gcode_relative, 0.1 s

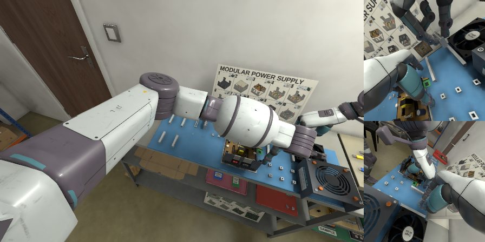R 645 -369 969, 0 1 -100, 8 100 1, 0, tips 22 45 153, 24 75 155, 9 56 79. L 605 -249 900, 0 11 -99, -100 2 0, 72, tips 21 7 153, 21 -116 156, 9 -54 93. Base. Head 14 48. Camera 140 19 1518, 64 16 -75, 25 -97 0

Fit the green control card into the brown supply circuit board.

T2 G91 G1 X0.0 Y-0.1 Z-0.4 A0.0 B0.0 C0.0 S60.8
T2 M100 (thumb) 0.1 -3.3 0.0
T2 M100 (index) -0.1 1.7 -0.1
